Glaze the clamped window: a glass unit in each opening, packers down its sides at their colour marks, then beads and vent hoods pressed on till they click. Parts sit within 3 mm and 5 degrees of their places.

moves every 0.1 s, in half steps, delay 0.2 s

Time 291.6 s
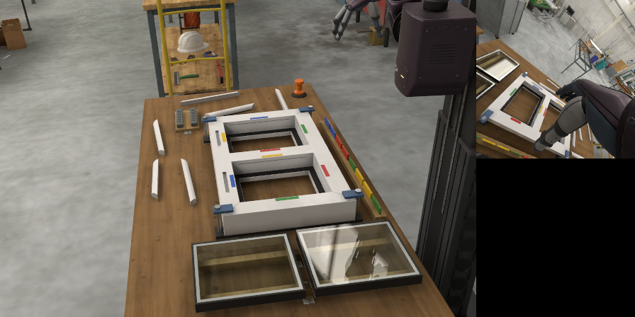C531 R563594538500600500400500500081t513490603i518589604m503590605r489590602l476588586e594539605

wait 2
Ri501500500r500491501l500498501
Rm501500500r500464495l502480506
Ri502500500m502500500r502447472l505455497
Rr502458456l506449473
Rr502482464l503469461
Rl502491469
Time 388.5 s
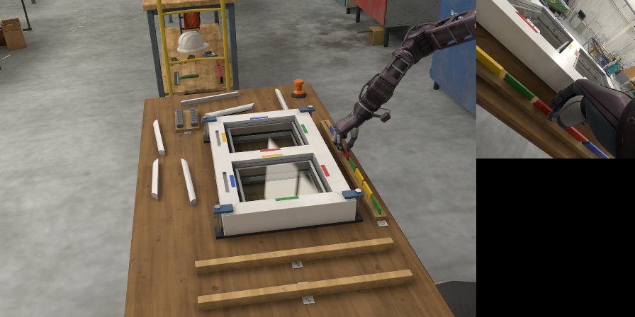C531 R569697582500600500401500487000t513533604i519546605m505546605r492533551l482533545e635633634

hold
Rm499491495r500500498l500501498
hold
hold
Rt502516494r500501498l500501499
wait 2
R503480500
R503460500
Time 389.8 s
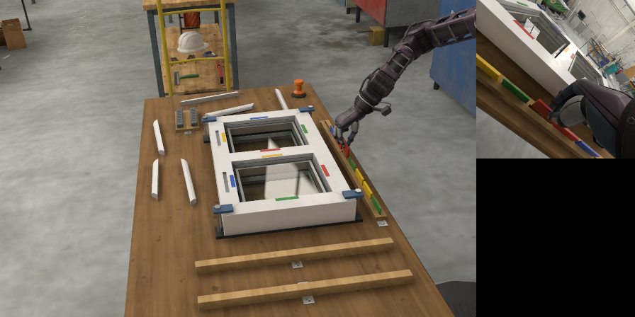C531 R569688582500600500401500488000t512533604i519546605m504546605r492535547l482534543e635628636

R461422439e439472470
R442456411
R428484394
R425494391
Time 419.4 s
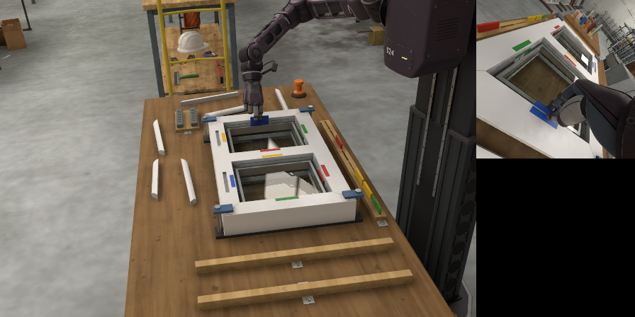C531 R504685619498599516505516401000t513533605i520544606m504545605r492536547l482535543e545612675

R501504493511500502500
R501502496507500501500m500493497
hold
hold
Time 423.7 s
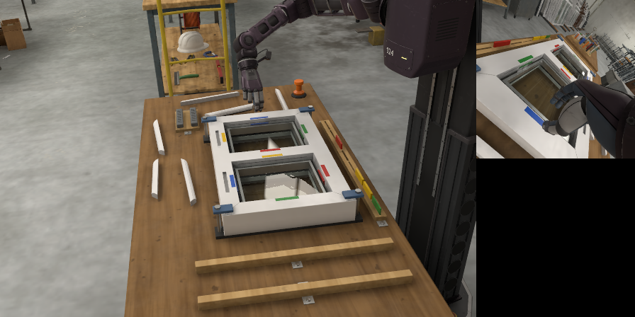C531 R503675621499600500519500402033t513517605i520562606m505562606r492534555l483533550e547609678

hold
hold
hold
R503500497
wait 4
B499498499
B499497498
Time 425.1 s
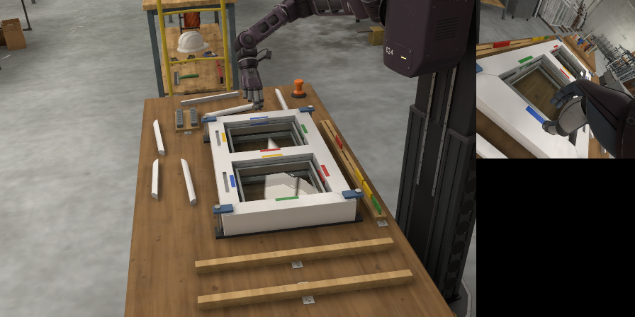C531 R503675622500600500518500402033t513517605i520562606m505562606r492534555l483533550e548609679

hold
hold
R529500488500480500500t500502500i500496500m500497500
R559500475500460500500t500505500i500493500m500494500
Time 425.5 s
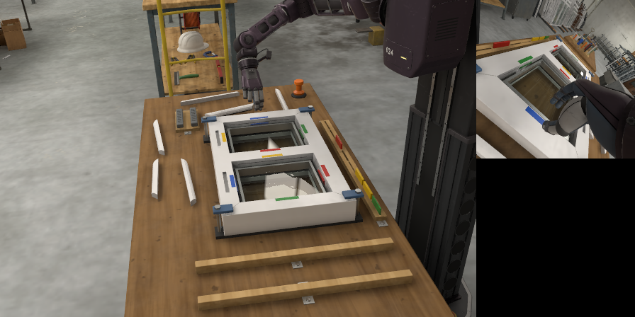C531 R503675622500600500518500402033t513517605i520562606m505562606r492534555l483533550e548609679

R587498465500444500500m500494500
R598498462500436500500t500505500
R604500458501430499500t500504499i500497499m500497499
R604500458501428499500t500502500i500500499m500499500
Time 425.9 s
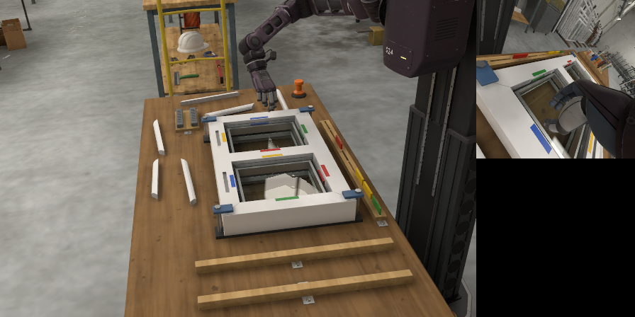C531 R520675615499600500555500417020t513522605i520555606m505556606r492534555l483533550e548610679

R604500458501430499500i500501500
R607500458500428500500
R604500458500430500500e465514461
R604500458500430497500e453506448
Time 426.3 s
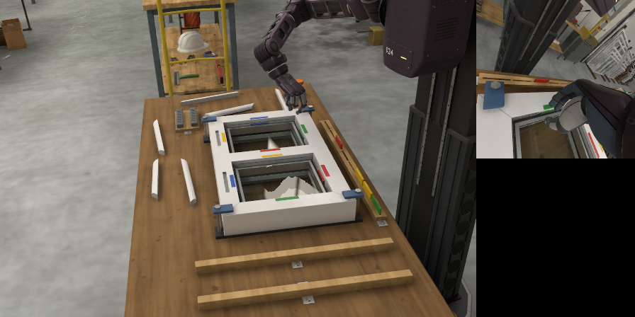C531 R538675608499600500585501447019t513524605i520555605m505555606r492534555l483533550e544614675

R604502458501430499500e442500430
R600512460501432499500e440506414
R584542465500442500500e443510407
R562570475500458497500e460522416
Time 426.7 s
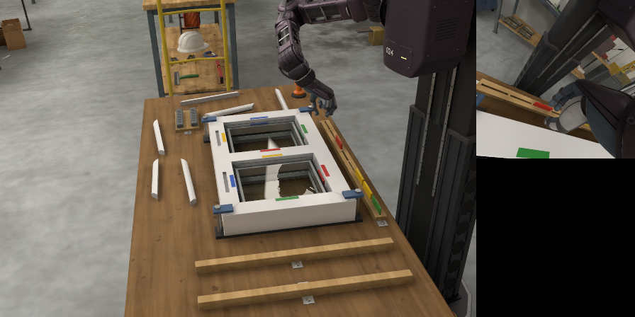C531 R559676600499600500600501493019t513524605i520555606m505555606r492534555l483533550e533615662

R533576487500478500500e481530446
R514562496e498530475
R503536500
hold
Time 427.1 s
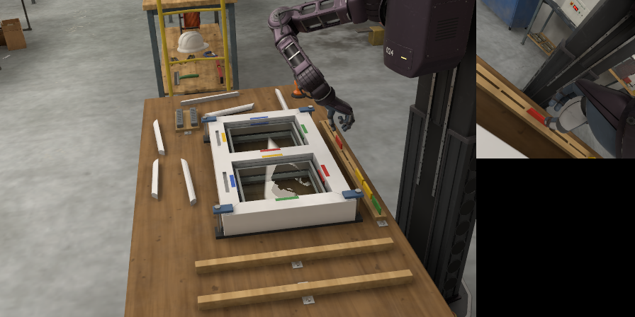C531 R567689597500600500599500513019t513524605i520555606m505555606r492534555l483533550e528620649

hold
hold
R501500499
R501502499
R503516497
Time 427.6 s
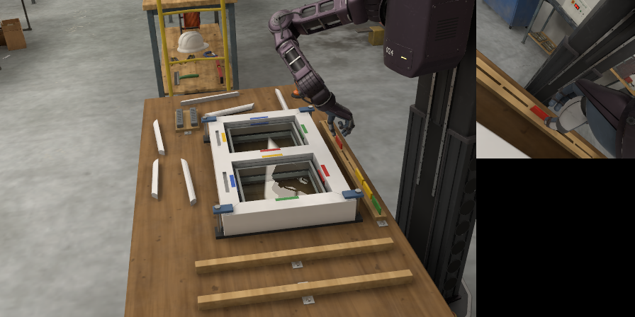C531 R567691597500600500599500512019t513524605i520555606m505555606r492534555l483533550e529621649

R504528496
R503532497
R503524497
R501514499
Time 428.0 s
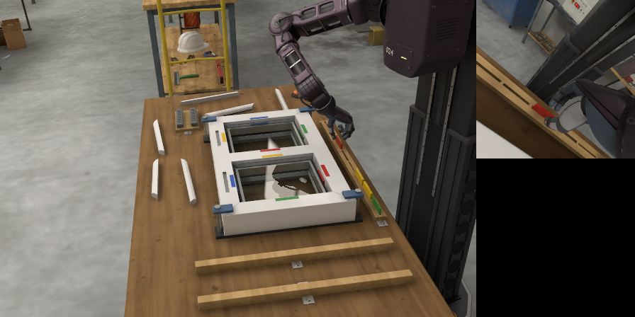C531 R567696597500600500599500512019t513524605i520555606m505555606r492534555l483533550e529623648

hold
hold
hold
Rt500505500i500494500m500494500
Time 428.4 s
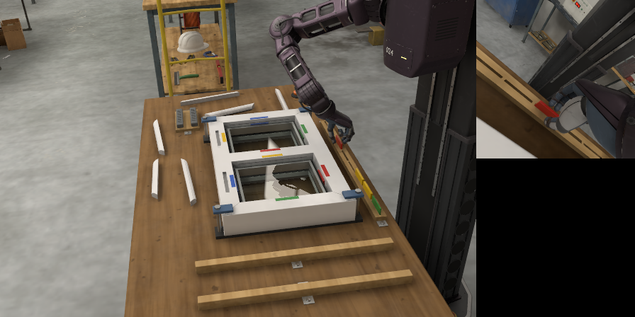C531 R567697597500600500599500512019t513524605i520555606m505555606r492534555l483533550e529624647

hold
Rt500505500i500494500m500494500
Rt500505500i500494500m500494500
Rt500505500i500494500m500494500
Rt500505500i500493499m500494499
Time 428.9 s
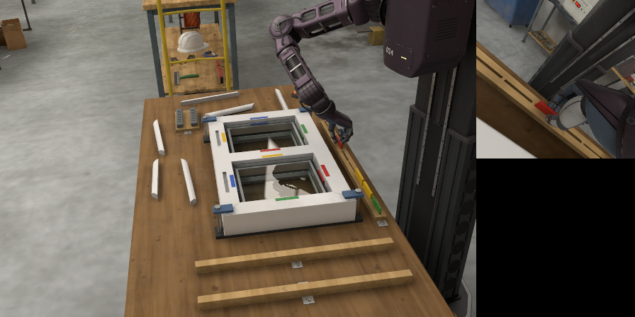C531 R567697597500600500599500512006t513529605i520548606m505548606r492534555l483533550e529624648

Rt500503499i499497499m500497499
Rt501510496i498495498m499495497r500500499l500500499
Rt502517492i497493496m499492495r500500497l500500498
Rt502519492i498491496m499491495
Rt502517493l501500498
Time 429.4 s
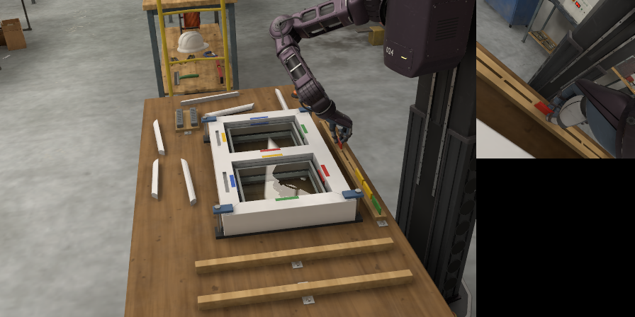C531 R567697597500600500599500512001t513531605i520545606m505545606r492534555l482533549e529624648

Rr500500498l501500498
Rr500500498
R500498497r500500498l500500498
R499498499
Rr500500498l500500498
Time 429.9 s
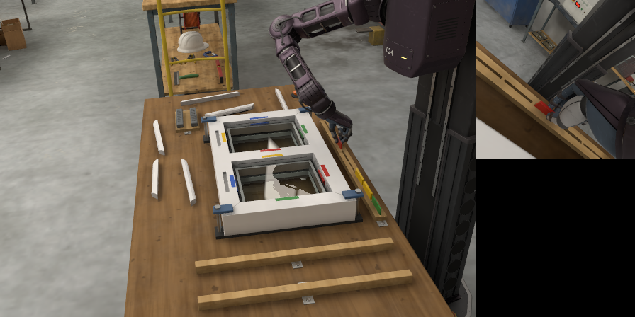C531 R567697597500600500599500512000t513532604i521545605m505545606r492533551l483533546e529624647

hold
hold
R500480497
R500458497r500501499l500501499
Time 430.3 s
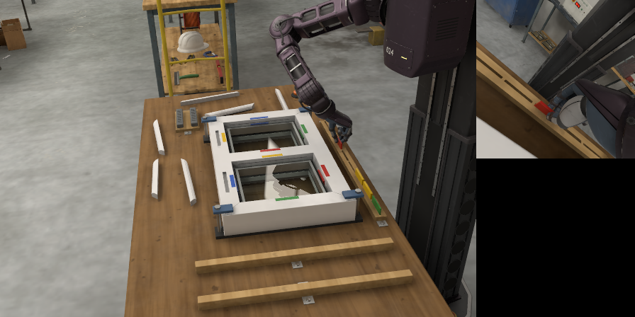C531 R567697597500600500599500512000t513532604i521545605m505545606r492533549l482533544e529624648

R501432499
R499414499501502499500
R485398492501514499500
R467396486500528500500r499501499l500501500e499436534
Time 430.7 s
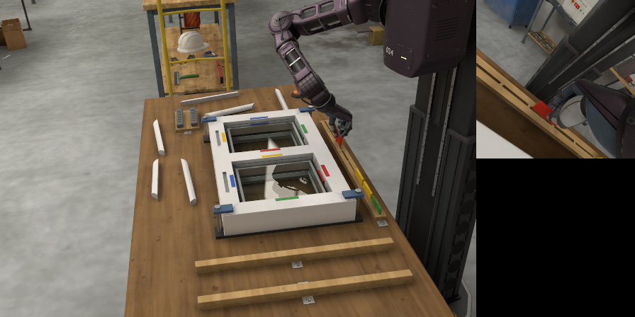C531 R567685597500600500599500512000t513532604i521545605m505545606r492534548l482534543e528618650

R444428479500546500500
R423464472500562500500
R413490468500570497500
R410498466500572500500
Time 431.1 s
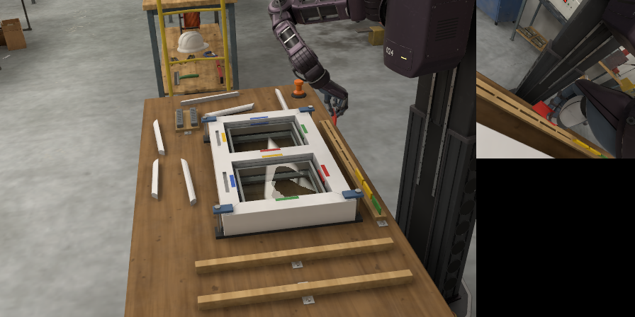C531 R559671594500600500599500490000t513532604i521545605m505545606r491535547l482535543e529609657

R413500466500570500500
R414500467500570500500e505492510
R413500468500570500500
R412500467500572503500
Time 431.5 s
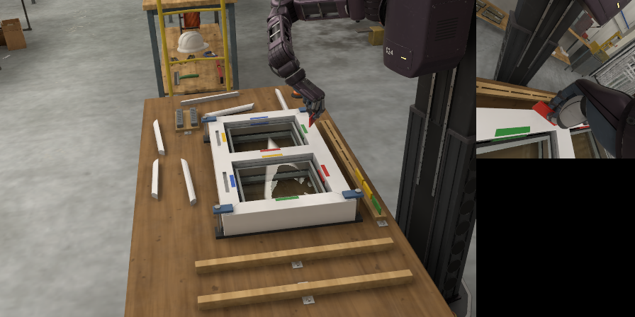C531 R539670587501600500580499440000t513532604i521545605m505545606r491535547l482535543e531608660

R412500467500572503500
R414502467499570501500
R416518468499568501500
R425534471500560503500e489506479
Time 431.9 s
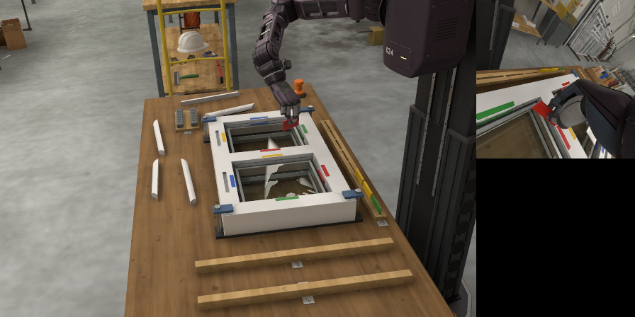C531 R523670582501600500547500412000t513532604i521545605m505545606r491535547l482535543e531608660

R451548480501542501500e490512478
R478552489500520500500e495516485
R497536497499506501500
R501516499
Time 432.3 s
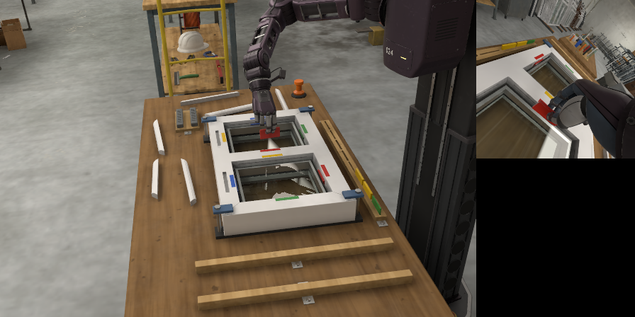C531 R510677577501600500513500401000t513532604i521545605m505545606r491535547l482535543e529610656

hold
hold
hold
hold
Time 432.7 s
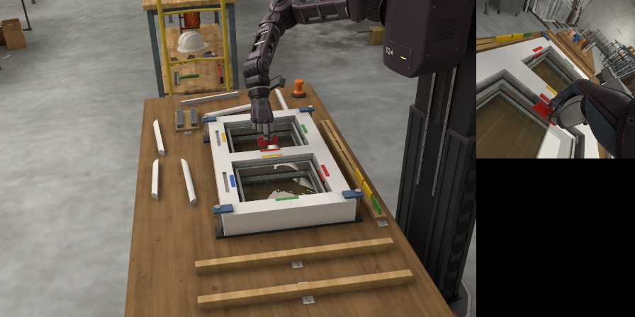C531 R510681577500600499512499401000t513532604i521545605m505545606r491535547l482535543e529611655

R505502488492500501500
R504506480484500500500
R506510476482502500500
R506512478484502500500
R505512486
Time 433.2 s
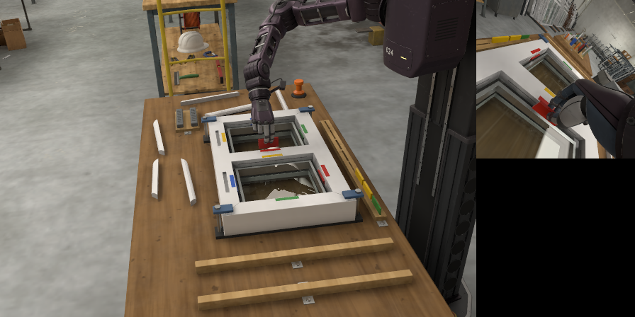C531 R510682574500600491512491401000t513532604i521545605m505545606r491535547l482535543e529614655

R504512493494500500500
R503510497
R503510497500500500500
R503508497507500501500
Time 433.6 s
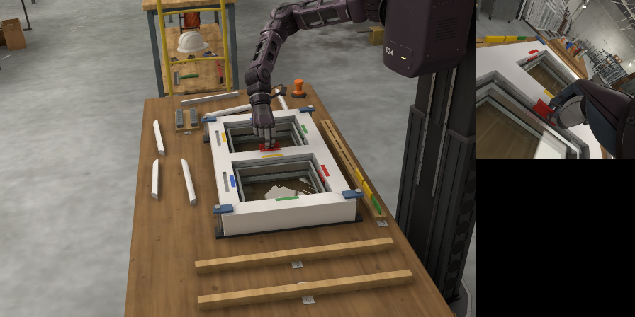C531 R511684572500599486511486402000t513532604i521545605m505545606r491535547l482535543e530617655

R504506496513500501500
R502506494514500502500
R501506496510500501500
R501506501499500499500
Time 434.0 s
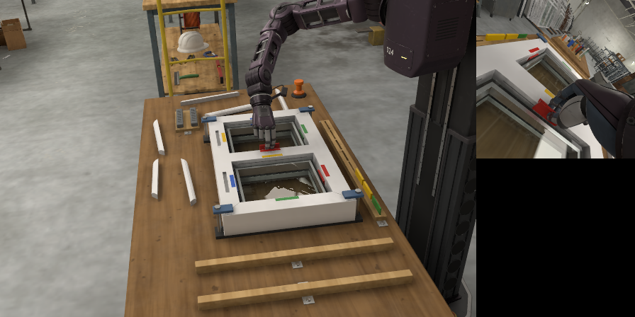C531 R511685571499600493511493401000t513532604i520545605m505545605r491535547l482535543e529615653

R502506504487500497500
R502506507481500497500
R502506507482500500500
R502506507482500500500t501516494i497490496m500491495r500501499
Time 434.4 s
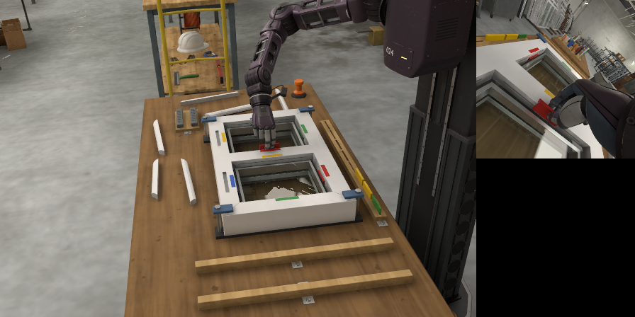C531 R511685572501599485511485402000t513532604i521545605m505545606r491535547l482535543e530617655

R501504508481500497500
R502504507481500497500
R502504504486500498500
R501502501492500501500
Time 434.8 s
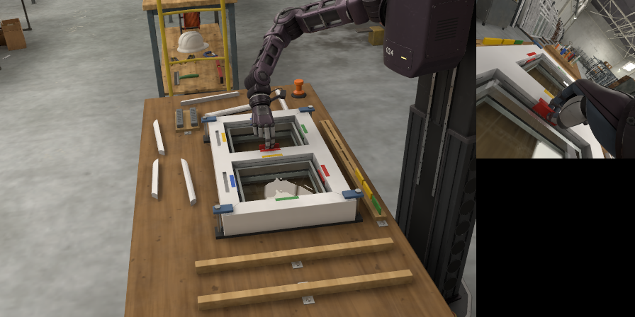C531 R510685573502596474511474404000t513532604i520544605m506545605r491536547l482535543e534622659

R501502501
hold
hold
R504498490t501514495i498492497m499493497
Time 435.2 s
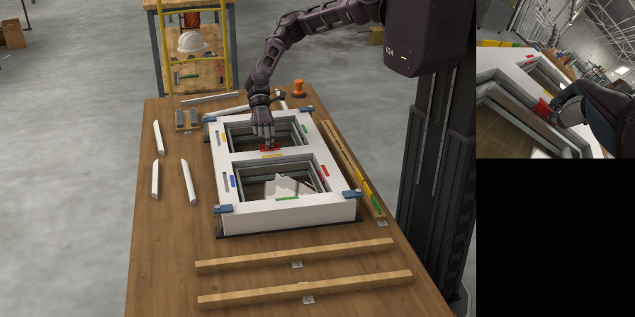C531 R510685573502595470511470405000t513532604i520544605m506545605r491536547l482535543e536624660

R505496483499500499500t501512496i498493497m499494497
R503496481493498499500t501510496i498494497m499495497
R502498486489500498500t501508497i499496498m499496498
R503498487490500499500t500503499i500499499m500499499
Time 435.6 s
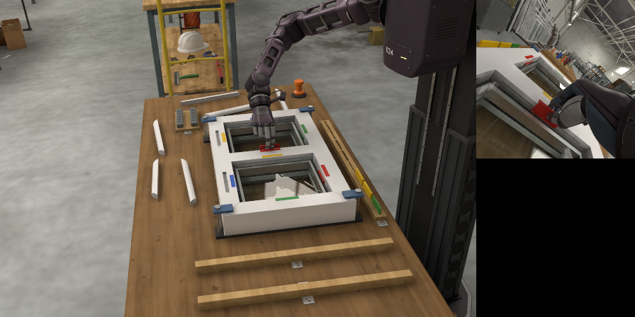C531 R511685571503594467511467406001t512530604i519544605m505544605r491536547l482535543e535625659

R505500486t500499500i501503501m501502501
R503502484t500499500i500505501m501505501
R503504484t501503499i500503500m500503500
R503504487t501503499i500503500m500503500
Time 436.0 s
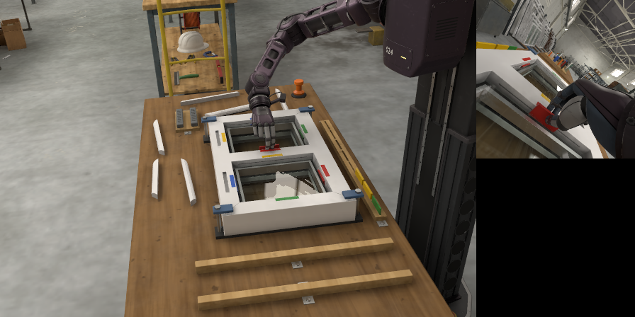C531 R511685570503593464510464407010t512524605i520546605m506546606r491536547l482535543e536627658

R503504487t501502499i500507500m500507500r500500501l500500501
R503504487t501497498i500512500m500512500r500499503
R503504487t501502498i500506500m500506500r500497504l500498504
R502504491t501497498i500508500m500508500r500499505l500499503
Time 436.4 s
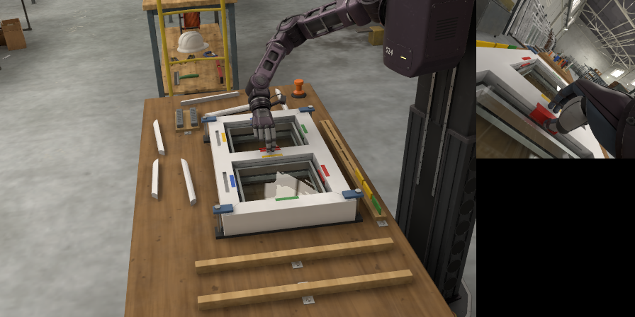C531 R511686568503593464511464407024t512517605i520554605m506554606r491535548l482535544e536628657

R503504497l501498503
Rt501499499r500500502l501499502e499498499
Ri500502500r500500502l501499502
Rt502500501
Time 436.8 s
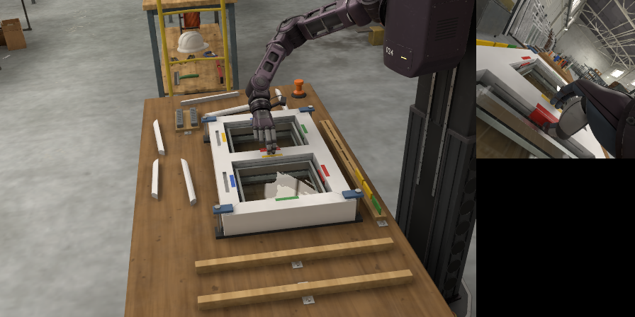C531 R511686568503593464511464407035t512514603i520561605m506562606r492534553l482532548e536628657

Rr500500502l500500501
hold
Rt501500501m499500500l500500501
R504500498
Rt501500501l500501501
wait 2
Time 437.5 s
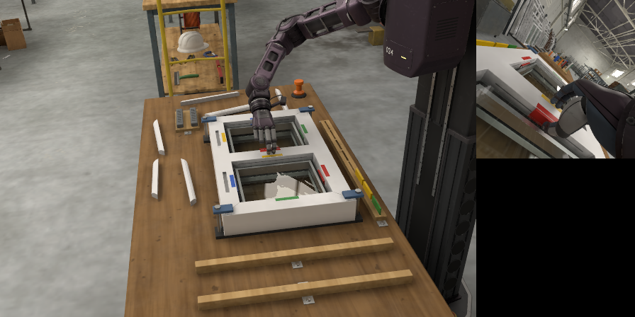C531 R511686568503593464511464407034t513515604i520562605m505562606r492534555l482533550e535627657

R503502500
R503502503
R503502503
R503500505
R501500508t501498501
